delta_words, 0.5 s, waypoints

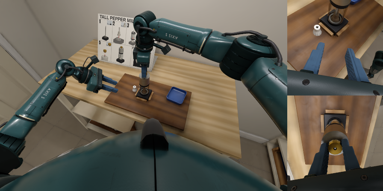R 4 377 428, 0 100 -1, -12 -1 -99, 25. L -139 433 392, 75 64 15, 20 0 -98, 40. Base. Head 4 52. Camera 562, 0 79 61, 100 0 0

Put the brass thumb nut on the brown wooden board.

R right 0 ccw 23 close 25 B500500500
